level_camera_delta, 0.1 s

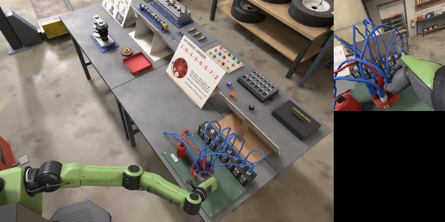R 182 1126 435, -13 66 74, 99 0 17, 4, tips 16 33 124, 16 59 125, 7 45 62, -10 43 56. Base. Camera 2113, 0 81 58, 100 0 0

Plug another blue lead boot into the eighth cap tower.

R500502500500500500496t502519494i503481493m500500500r500501499
